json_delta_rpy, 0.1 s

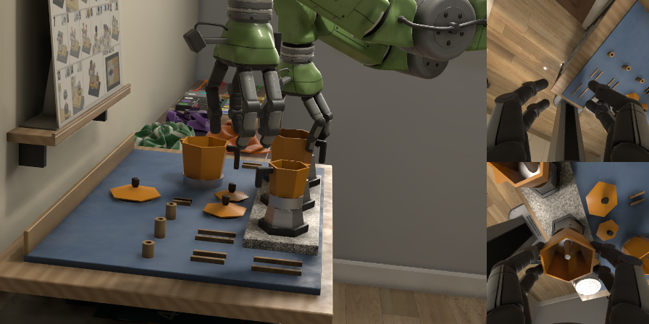R 374 8 989, -4 -10 -99, 93 -36 0, 65, tips 19 -41 146, 18 40 146, -18 41 146, -18 -41 146. L 437 400 1085, 0 0 -100, 57 -82 0, 61, tips 18 38 146, 18 -38 147, -18 -38 147, -18 38 147. Base. Camera 343 1446 1329, 8 -96 -26, -99 -10 8

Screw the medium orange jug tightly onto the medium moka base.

{"right": {"rotation": {"roll": -0.1, "pitch": 0.0, "yaw": -0.6}, "grip": 0.40}}
